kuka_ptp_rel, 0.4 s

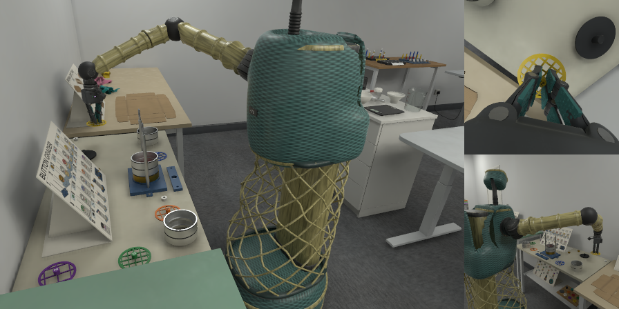R joints 127 65 33 89 106 68 -93, 725 -615 132, 1 0 -100, 96 29 0, 11. Torso joints 630. Base. Camera 812 995 698, -42 -79 -45, -89 45 4

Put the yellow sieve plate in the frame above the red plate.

PTP_REL {A1 7.00, A2 -0.04, A3 0.77, A4 8.08, A5 -0.03, A6 5.25, A7 6.65}
GRIP(0.0)
